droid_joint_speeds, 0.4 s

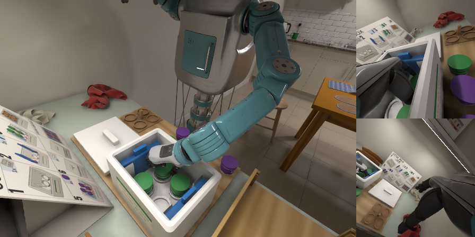R joints 129 22 -80 110 90 -99 88, 405 -38 495, 0 0 -100, 100 0 0, 96, tips 15 -12 123, 21 106 124, 4 106 125. L joints 64 41 -70 49 113 -58 -54, 558 302 75, -18 -17 -97, -68 73 0, 41, tips 15 -9 124, 15 -86 125, 6 -44 64. Torso joints 348. Camera 764 555 501, -57 -58 -59, -75 66 8

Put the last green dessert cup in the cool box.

[0.00, 0.00, 0.00, 0.00, 0.00, 0.00, 0.00, 0.00, 0.000, 0.000, 0.000, 0.000, 0.000, 0.000, 0.000, 0.000, 0.000, 0.09, 0.14, 0.00, 0.26, -0.06, -0.04, 0.22, 0.53, 0.000, 0.000, 0.000, 0.000, 0.000, 0.000, 0.000, 0.000, 0.018, 0.000]
